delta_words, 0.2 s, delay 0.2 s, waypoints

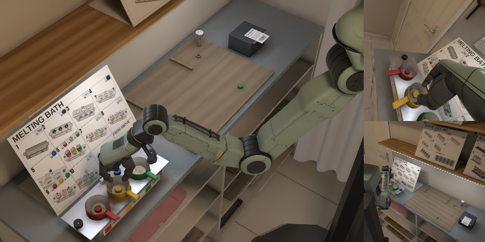R -198 1304 1002, 0 100 0, -100 0 -5, 12, tips 19 34 148, 20 78 150, 8 52 87, -13 49 80. Base. Camera 1422, 0 72 69, 100 0 0

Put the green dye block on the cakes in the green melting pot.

R right 29 up 9 away 35 open 6t500496500i500504500m500501503r500500500 B500500500
